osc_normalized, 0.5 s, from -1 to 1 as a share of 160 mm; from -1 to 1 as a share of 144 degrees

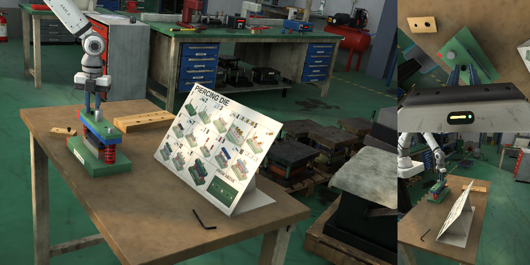R 582 -86 155, 0 0 -100, 89 -46 0, 21. Base. Camera 224 -1428 652, 47 80 -37, 88 -46 11

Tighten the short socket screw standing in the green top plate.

[-0.004, 0.004, -0.003, -0.003, -0.003, 0.446, 0.62, 0.000, 0.000, 0.000]
